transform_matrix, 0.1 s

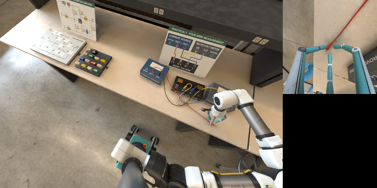R 494 -374 32, -10 -37 -93, 98 -18 -4, 29, tips 0 -21 200, 18 10 199, -18 11 200. Base. Camera 160 18 849, 31 18 -93, 48 -88 -1
matrix: 0.155 0.983 -0.102 0.494 0.913 -0.182 -0.365 -0.374 -0.378 -0.037 -0.925 0.032; gripper: 0.029; thumb: 0.000 -0.021 0.200; index: 0.018 0.010 0.199; middle: -0.018 0.011 0.200
base: 0.000 0.000 0.000

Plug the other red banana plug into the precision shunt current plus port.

matrix: 0.155 0.983 -0.101 0.494 0.914 -0.181 -0.364 -0.374 -0.376 -0.036 -0.926 0.013; middle: -0.018 0.011 0.199
